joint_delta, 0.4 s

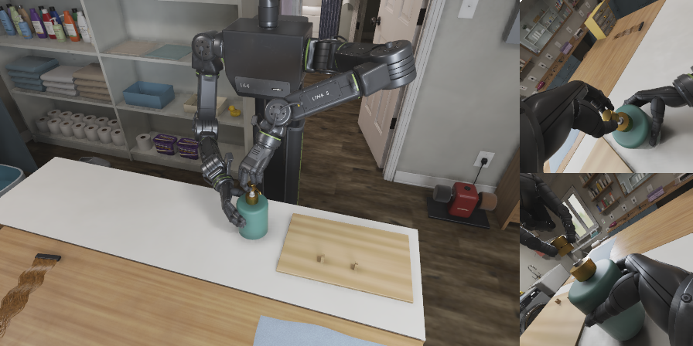R joints 9 6 -31 97 41 -26 50, 513 84 78, 12 96 -24, 99 -13 1, 81, tips 12 -8 104, 18 92 103, 4 88 106, -10 89 103, -24 82 88. L joints 111 40 -121 116 62 -47 65, 515 90 176, 0 0 -100, -91 42 0, 15, tips 13 -25 104, 21 -52 105, 5 -53 105, -9 -36 47, -18 -35 43. Torso joints 779. Base. Camera 1162 325 755, -75 -24 -62, -30 95 -1

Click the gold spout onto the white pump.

R503503499499504499499490t499532502i501488504m500488501r500494501l500500500 L491499499499488502506485t501490497i499506498m500505498r500501500l500500500 B500500500
